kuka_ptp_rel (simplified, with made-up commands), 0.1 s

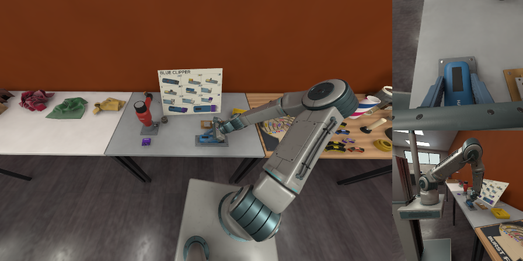R joints 35 55 45 123 21 23 60, 448 172 43, -10 69 -72, 99 15 1, 45. Torso joints 547. Base. Camera -4 162 729, 58 9 -81, 16 -99 0

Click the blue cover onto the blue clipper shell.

PTP_REL {A1 -0.16, A2 0.37, A3 -0.16, A4 -0.10, A5 -0.06, A6 -0.25, A7 -0.13}
GRIP(35.4)
